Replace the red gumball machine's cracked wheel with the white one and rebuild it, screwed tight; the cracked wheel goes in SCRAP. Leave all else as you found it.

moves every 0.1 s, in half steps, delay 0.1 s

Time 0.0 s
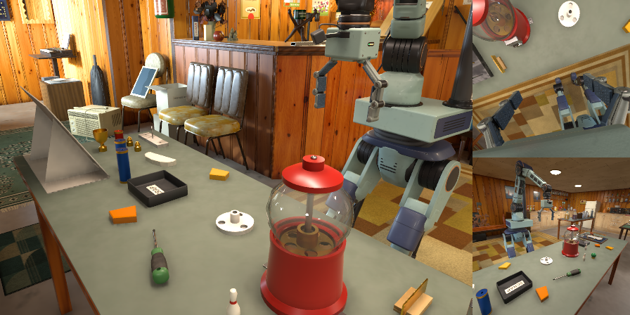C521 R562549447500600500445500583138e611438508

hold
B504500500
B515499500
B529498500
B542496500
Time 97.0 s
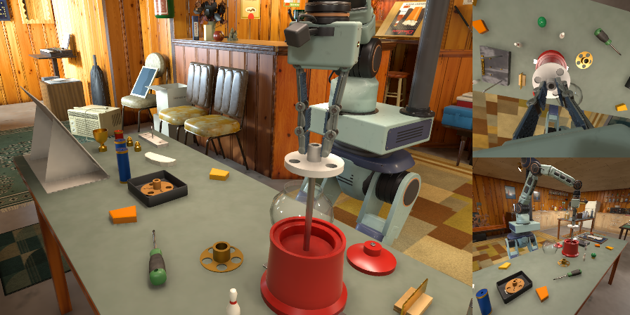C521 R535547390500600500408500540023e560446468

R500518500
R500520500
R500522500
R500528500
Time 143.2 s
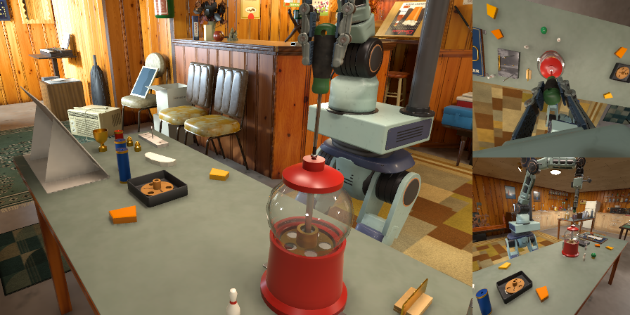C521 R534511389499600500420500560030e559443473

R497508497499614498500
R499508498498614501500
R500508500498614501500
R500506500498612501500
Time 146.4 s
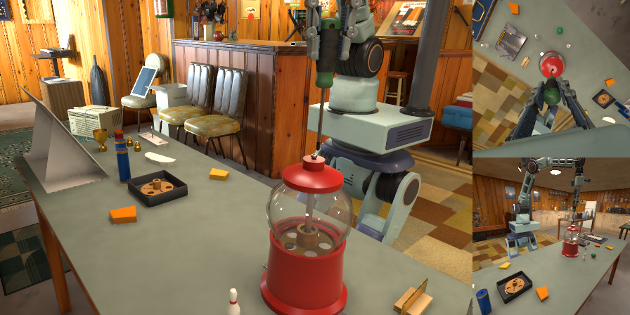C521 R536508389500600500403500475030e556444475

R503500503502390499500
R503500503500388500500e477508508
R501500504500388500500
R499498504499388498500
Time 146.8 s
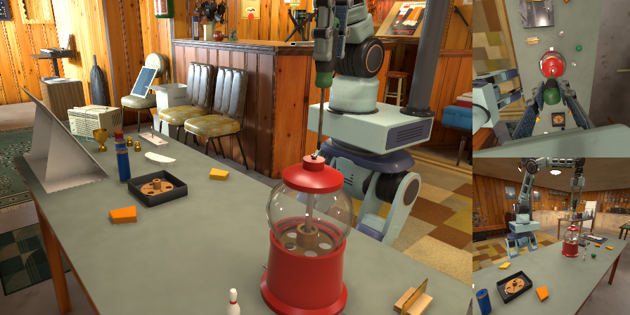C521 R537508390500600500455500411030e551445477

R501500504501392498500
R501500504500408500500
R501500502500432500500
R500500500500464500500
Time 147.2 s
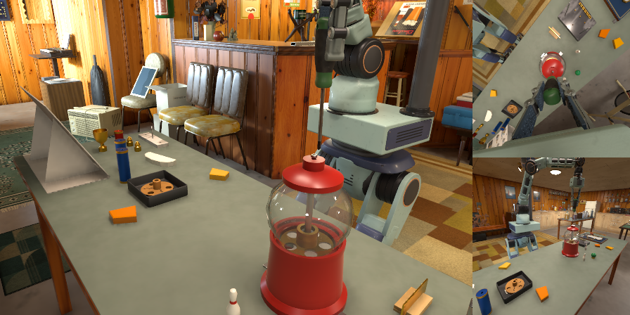C521 R537508391500600500527500404030e548446478

hold
R500500500
R501500502500500500500
hold
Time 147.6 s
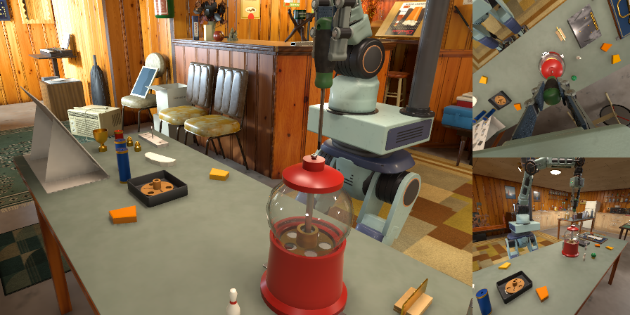C521 R537508391500600500536500407030e547447478

R499500498
R493502496
R486504495
R489508497
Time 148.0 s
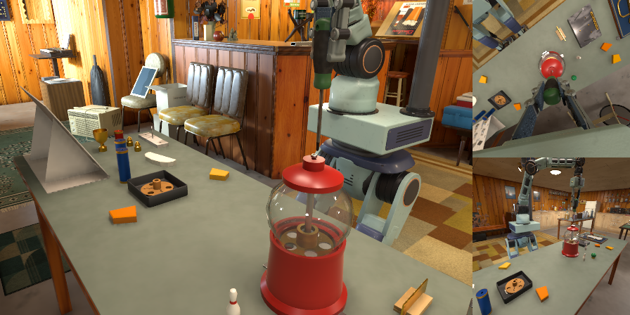C521 R535509390500600500536500407030e547447477

R498510499
R500512500
R500512500500504500500
R499508498500526500500
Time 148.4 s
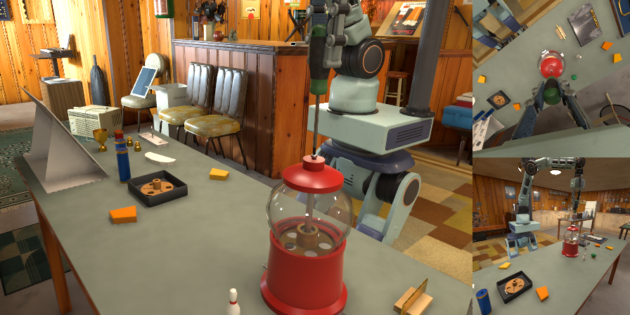C521 R535511390500600500535500406030e546447477

R499510498500552500500
R499510498500580500500
R499510498500602500500
R499510496501610502500
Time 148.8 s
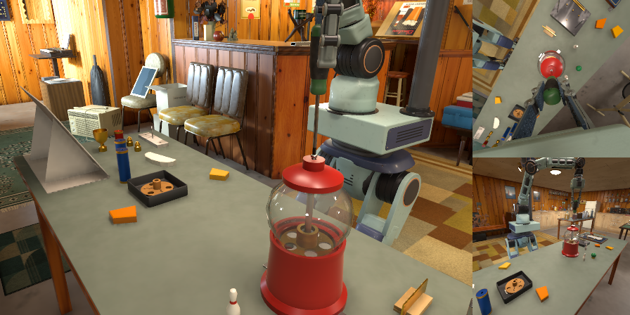C521 R535511390500600499480499402030e550446477

R499510496501614502500
R499510496500616500500
R497510497500612500500
R497510497500612500500
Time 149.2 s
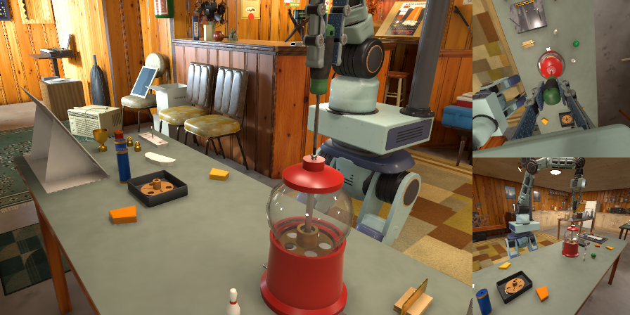C521 R535511389500600500413500450030e555445475

R498508499500614500500
R498508499500612500500e510496497
R498508499500612500500
R498508499500614500500
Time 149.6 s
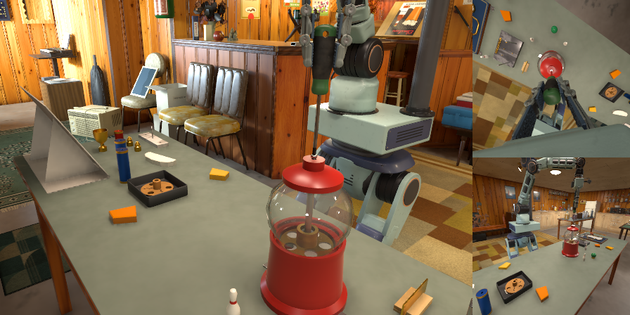C521 R534511389500600500405500532030e557444474

R498508499500614500500
R500508500500610500500
R498508501500612500500
R500508500500612500500
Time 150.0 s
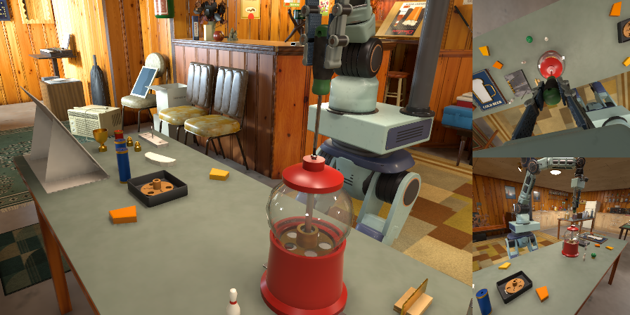C521 R534511389500600500462500592030e561443473

R500508500500612500500
R500508500498614501500
R500508500498612501500
R500508500498614501500
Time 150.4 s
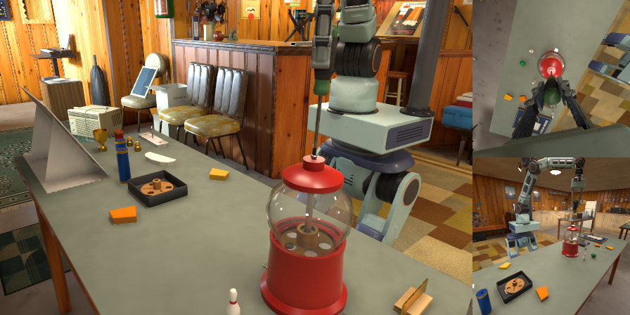C521 R534511390500600500543500590030e564443472

R500508500500610500500
R500508500500592500500
R500508500498570501500
R501508498498540501500
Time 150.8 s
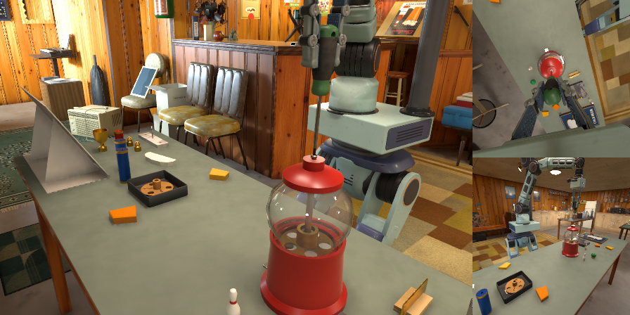C521 R534511390500600500591500542030e566442472

hold
R499508496500502500500
hold
R499506498
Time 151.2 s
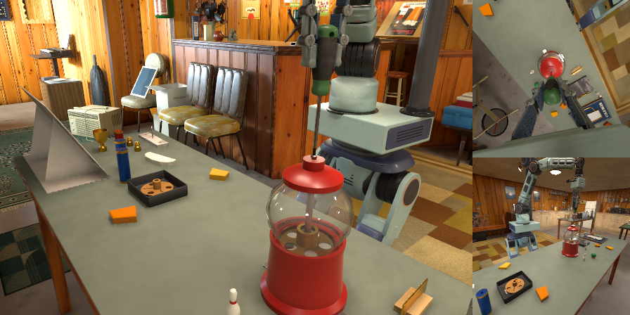C521 R534511390500600500593500537030e566442472

R499498498498496501500
R500488500498490501500
R500482500498474501500
R500486500500452500500
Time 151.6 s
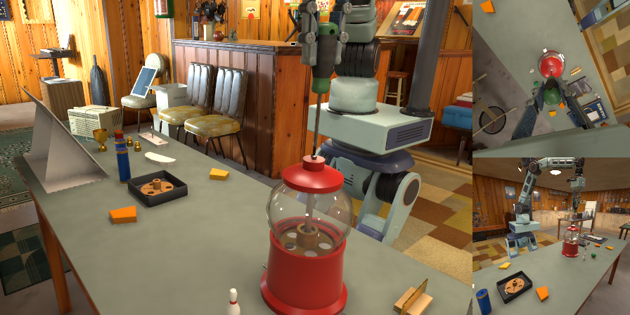C521 R534509390500600499589500546030e566442472

R499494498502422499500
R499500498500400500500
R500500500500392500500e483502507
R502498499500390500500
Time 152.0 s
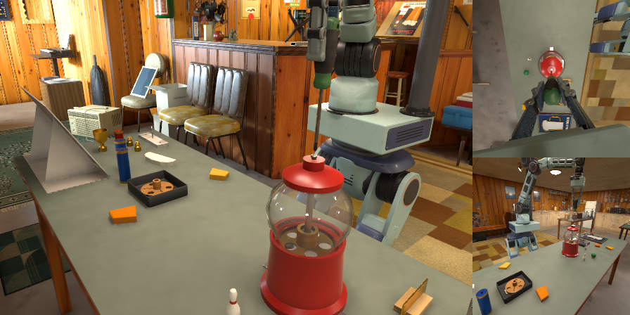C521 R534509390500600500539500592030e564442473

R501500498500388500500
R503500497500390500500
R504500499500390500500
R504500499500390500500
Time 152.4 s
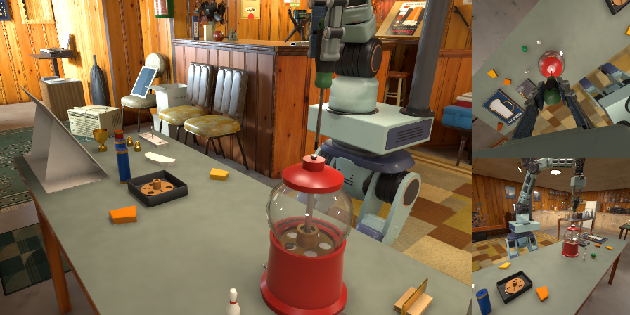C521 R535508389500600500457500590030e561443474

R504500499502388499500
R504500499502388499500
R504500501500390500500
R504500501500390500500
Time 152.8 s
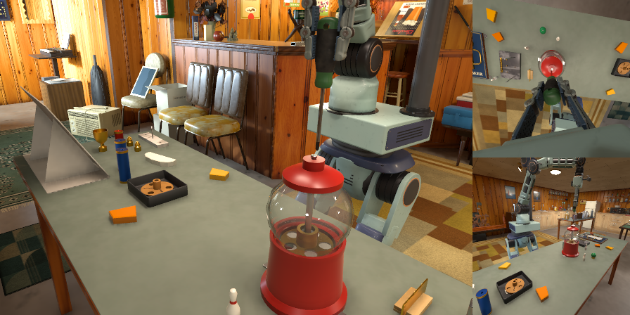C521 R535509389500600500404500528030e559443474

R505500503500388500500e481504507
R504500501500388500500
R503500503500388500500
R505500503502390499500
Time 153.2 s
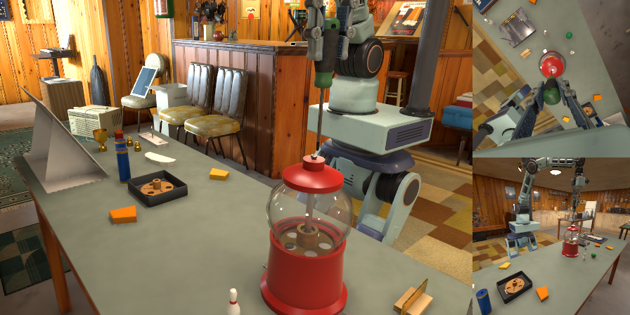C521 R536508390500600500416500446030e555444476

R503500503502390499500
R501500502500390500500
R503500503500388500500
R503500503500394500500
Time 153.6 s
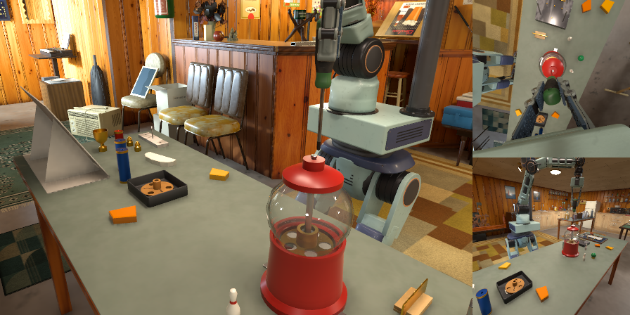C521 R537508390500600500484500401030e552445477

R501500502500408500500e475508507
R499500502500432500500
R499500502500462500500
hold
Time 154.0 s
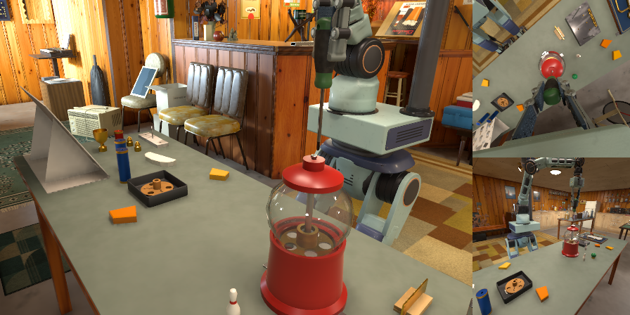C521 R537509391500600500536500407030e548446478

R502500499500498500500
R500500500
hold
R498500499
R491502496
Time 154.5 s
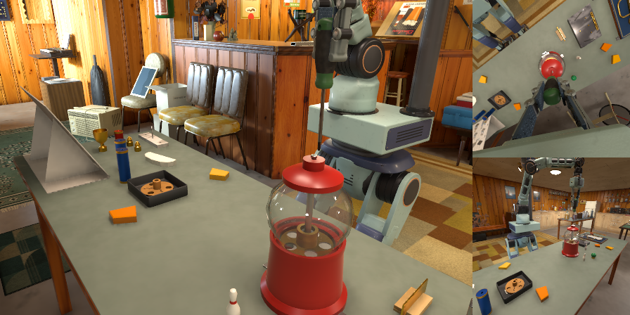C521 R537509391500600500537500407030e548446478

R486504495
R491508496
R498510499
R500512500
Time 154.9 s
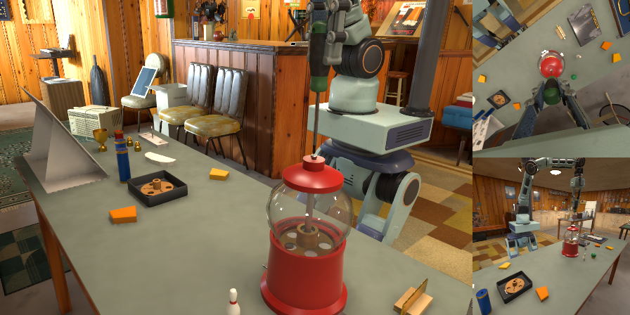C521 R535510390500600500537500407030e546447477

R500512500500504500500
R498508499500526500500
R499510496500554500500
R499510496500582500500
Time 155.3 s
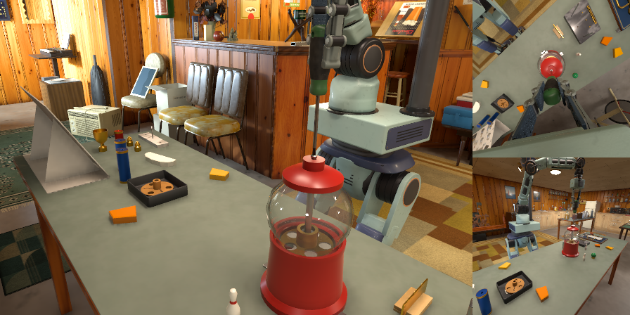C521 R535511390500600500517500402030e547447477

R499510496500602500500
R499510496500610500500
R499510496500614500500
R499510498500612500500
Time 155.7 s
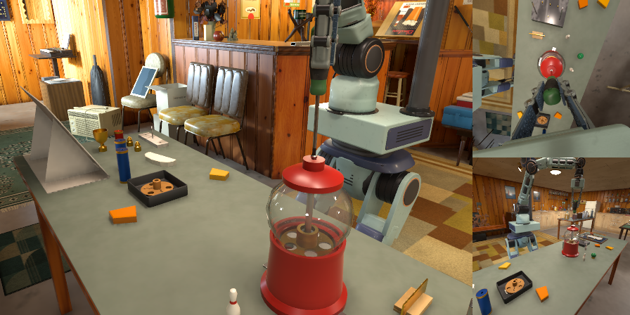C521 R535511389500600500441500419030e552445476

R499510498500612500500
R499508496500614500500
R499508496500614500500
R498508499500614500500
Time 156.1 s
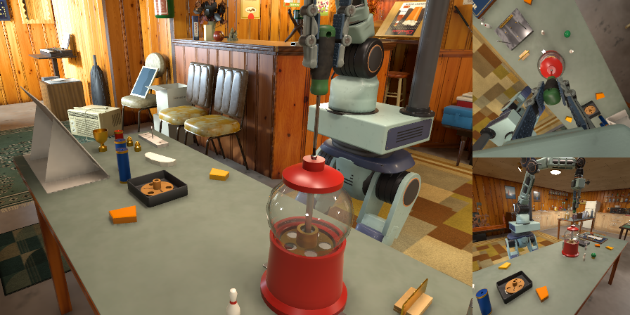C521 R535511389500600500400500491030e556444474

R498508499500612500500
R498508499500612500500
R498508499500614500500
R498508501498612501500
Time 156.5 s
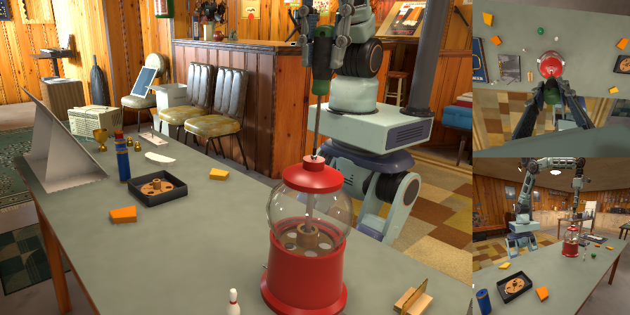C521 R534511389500600500427500568030e560444473

R500508500498612501500
R499508498500614500500
R499508498500612500500
R500508500500614500500
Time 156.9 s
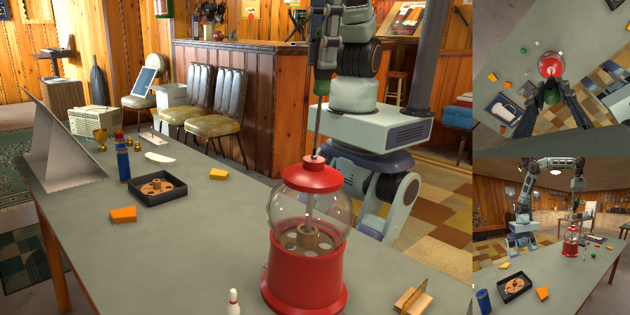C521 R534511389500600501503499600030e563443472

R500508500498612501500
R500508500498612501500e507496502
R500508500498610501500
R500508500498592501500
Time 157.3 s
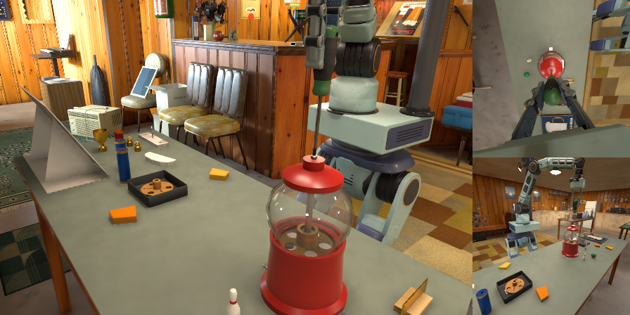C521 R534511390500600500576500565030e565442472

R499508498500570500500
R499508498500540500500
R499508498500514500500
hold
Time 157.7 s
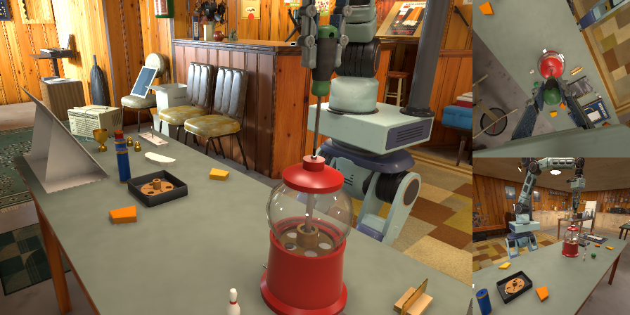C521 R534511390500600500593500537030e566442472

hold
R499498498500496500500
R500488500500490500500
R500484500498472501500
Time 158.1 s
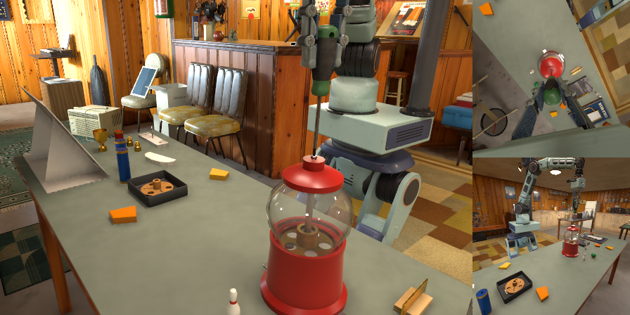C521 R534511390500600501592499540030e566442472

R500486500498452501500
R499492498500424500500
R499498498502400499500
R501500498500390500500
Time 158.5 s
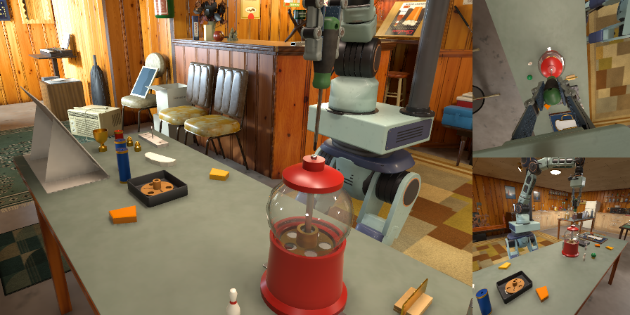C521 R534509390500600500558500582030e564442472

R501500498500388500500
R502500499500390500500
R504500499500390500500
R504500499500390500500
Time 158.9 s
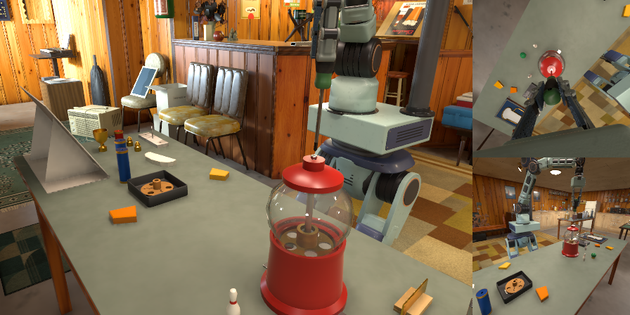C521 R535509389500600500476500597030e562443473

R504500499500390500500
R504500499502388499500
R504500499502390499500
R504500499500390500500e481504507
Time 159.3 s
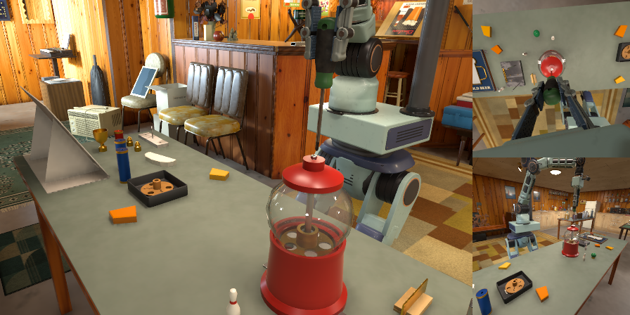C521 R535509389500600500412500547030e560443474

R504500501500388500500
R503500503500390500500
R505500503500390500500
R505500503502388499500
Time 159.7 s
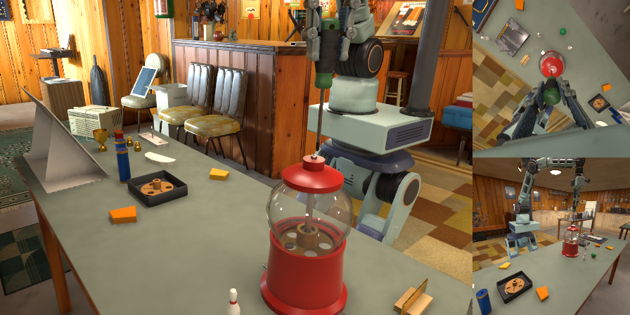C521 R536509389500600500406500465030e556444476

R503500503502388499500
R502500501500388500500
R503500503500388500500
R501500504500388500500
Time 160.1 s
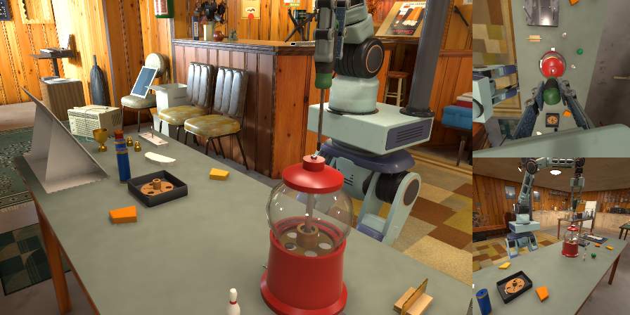C521 R537509390500600500465500406030e553444477

R501500504500392500500e473508507
R501500502500410500500
R501500502502434499500
R501500502502464499500
